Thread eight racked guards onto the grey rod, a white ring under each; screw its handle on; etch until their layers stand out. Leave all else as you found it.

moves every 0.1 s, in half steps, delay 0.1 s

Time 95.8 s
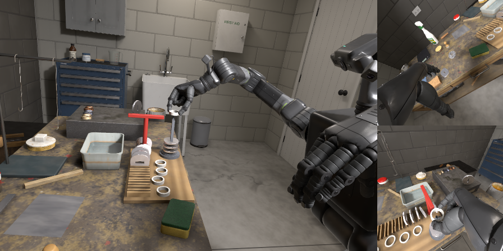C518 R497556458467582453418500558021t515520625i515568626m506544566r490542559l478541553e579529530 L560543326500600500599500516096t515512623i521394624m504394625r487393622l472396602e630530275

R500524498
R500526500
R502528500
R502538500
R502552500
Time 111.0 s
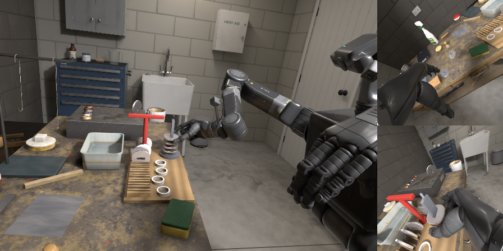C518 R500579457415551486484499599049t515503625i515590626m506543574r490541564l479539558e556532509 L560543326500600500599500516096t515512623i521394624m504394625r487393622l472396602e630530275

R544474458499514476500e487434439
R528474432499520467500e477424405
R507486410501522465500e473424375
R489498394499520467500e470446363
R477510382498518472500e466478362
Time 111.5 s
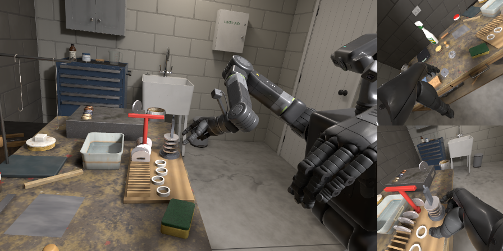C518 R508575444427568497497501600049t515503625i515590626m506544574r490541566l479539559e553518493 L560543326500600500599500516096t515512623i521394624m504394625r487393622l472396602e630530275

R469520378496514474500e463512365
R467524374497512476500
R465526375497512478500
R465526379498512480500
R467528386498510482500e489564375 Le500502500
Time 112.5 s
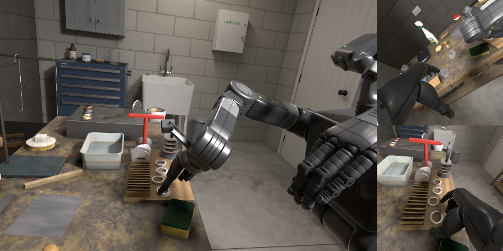C518 R497590395453588508517500599049t515503625i515590626m506544574r490541566l479539559e545536437 L560543326500600500599500516096t515512623i521394624m504394625r487393622l472396602e630529276

R500506502e498512502
Re500506498
hold
hold
R503498503
hold
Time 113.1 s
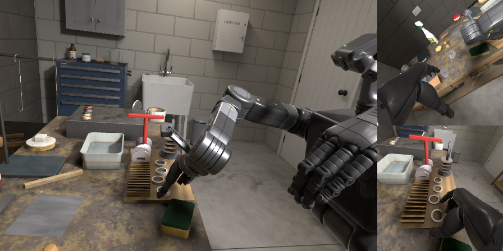C518 R497592395452587508516500599049t515503625i515590626m506544574r490541566l479539559e544539436 L560543326500600500599500516096t515512623i521394624m504394625r487393622l472396602e630529276

R503502503t500505500i500495500
R503508503t500510500i500490500
R503516503500498500500t500511500i500489500
R501518506t500510500i500489500
R501514506t500510500i500488500
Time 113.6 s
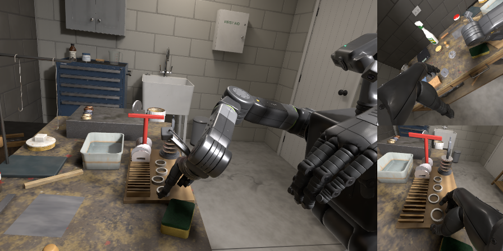C518 R497594395452587508516500599036t515511625i515582626m506544574r490541566l479539559e544540437 L560543326500600500599500516096t515512623i521394624m504394625r487393622l472396602e630529276

R503506503t500509500i500492500
Rt500509500i500494500
R502500502500500498500t500501499i501495499
Rt500505499i501489498m500500498r500500499l500501499
Rt500509498i501485497m500500497r500500497l501500497
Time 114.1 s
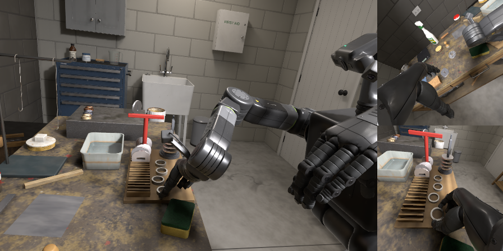C518 R497596396452588507515500599021t516521624i515570626m506544574r490541566l479539559e543541437 L560543326500600500599500516096t515512623i521394624m504394625r487393622l472396602e630529276

Rt500511498i501488497m500500497l501501497
Rt500512498i501489498m500500497r500500497
Rt500513498m500500497r500500497l501500498
Rt500511498m500500497l500500498
Rt500512497i501489497m500500497r500500497l500500498
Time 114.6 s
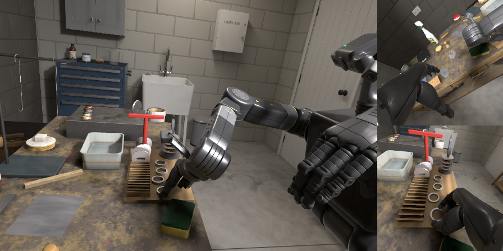C518 R497596396452588507515500599020t516521624i515568626m507544569r490541561l479540556e543541437 L560543326500600500599500516096t515512623i521394624m504394625r487393622l472396602e630529276

hold
R500492502t500512498m500500497r500501497l500501498
R502480502
R502456510500496500500t501509499i502490498m500500497r500501498l500501498
R503432524500488500500t500506499i501494499m500501498
R502416547500476502500t500505499i501495499m500501500r499501500e502428565
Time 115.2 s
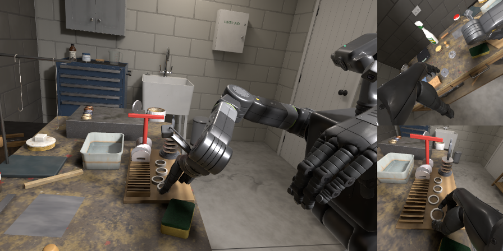C518 R497591396452588507514500599020t515521624i515568625m507544564r490542557l479541552e544539438 L560543326500600500599500516096t515512623i521394624m504394625r487393622l472396602e630529276

R505414571500464502500m500500502l500500501e515396597 Le504500499
R506416593500452500500t500507499i501493499r500500501e529382625
R508422605500446498500t500509499m500500501e542396646
R507422609500442498500t501510498i501491498m500501499r500500499
R507426609500440498500t501510498i501490497r500501498l500501499
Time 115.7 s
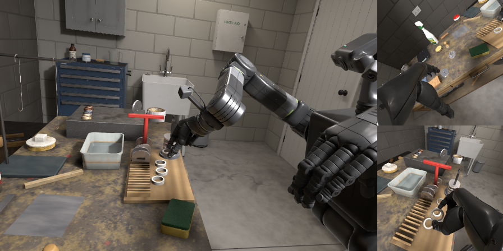C518 R498573412452587492483500599020t515521624i515568626m507544565r490542558l478541553e547516463 L560543326500600500599500515096t515512623i521394624m504394625r487393622l472396602e630529276

R505426607500440500500t501511498i502488497m500501498
R505430609500442500500t501512498l500501499
R502440614500444500500
R498454621500446500500
R492474616500452500500
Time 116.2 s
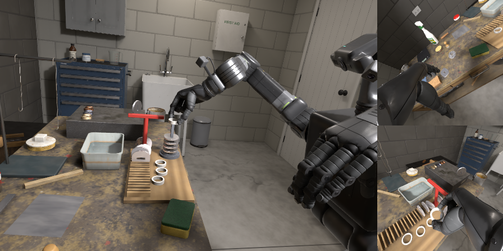C518 R498555440464588468435501576020t515521624i516568625m507545563r490543556l478542551e562513504 L560543326500600500599500516096t515512623i521394624m504394625r487393622l472396602e630529276

R491492602500462502500t501510498i501489497l501500499
R495504571500474502500t501512498i501488497
R496508540500486500500
R499506515500494500500
Rt500508499i501492499
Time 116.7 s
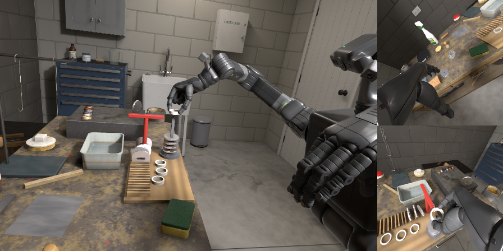C518 R496554458472587460419501558020t516521624i515568625m507545563r490543556l478542551e575527526 L560543326500600500599500516096t515512623i521394624m504394625r487393622l472396602e630529276

Rt500505499i501495499m500499501l500499501
Rm500499502r500500502l500499502
Rm500499503r500499502
R502500502r500499502l501499502
R502504500
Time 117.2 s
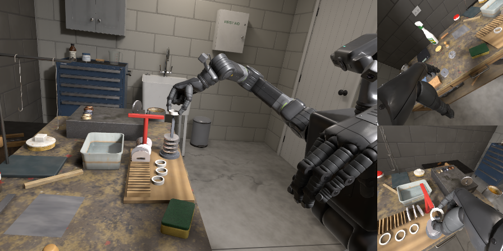C518 R496555458472587460418500558021t515520624i515568625m507544565r490542558l478541552e576527527 L560543326500600500599500516096t515512623i521394624m504394625r487393622l472396602e630529276

R502512500
R502520498
R500526500
R500526500
R502524502
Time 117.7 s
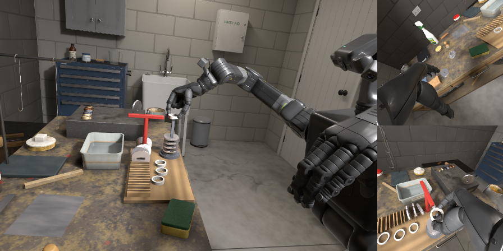C518 R496559458472587460418500558021t515520624i515568625m507544566r490542559l479540553e575529527 L560543326500600500599500516096t515512623i521394624m504394625r487393622l472396602e630529276

R502530500
R502538502
R502554500
R502564502
R502556500
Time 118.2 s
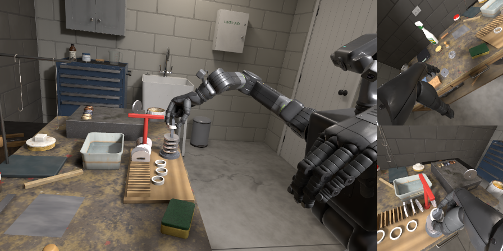C518 R496569458472587460418500558021t515520624i515568625m507544566r490542559l479540553e575532528 L560543326500600500599500516096t515512623i521394624m504394625r487393622l472396602e630529276

R502536502
Re500498498
R502502500
hold
hold
